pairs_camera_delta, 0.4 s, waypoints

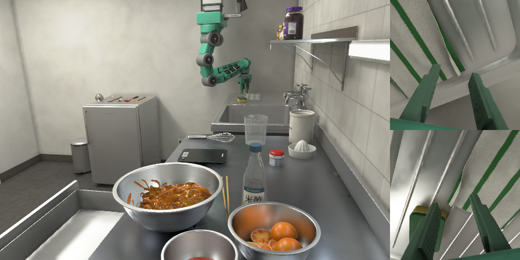R 430 -321 2587, 5 96 28, 87 -17 46, 44. L 481 -386 2814, 4 96 26, -59 -19 79, 44. Base. Camera 1360, -3 -96 -27

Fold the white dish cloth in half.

R: position x=-1 y=-2 z=-1 rotation rx=-2.1 ry=-41.6 rz=-10.9 | L: position x=+0 y=-3 z=-2 rotation rx=+2.1 ry=+41.1 rz=+12.6 | base forward=+0 left=+0 turn_left=+0.0
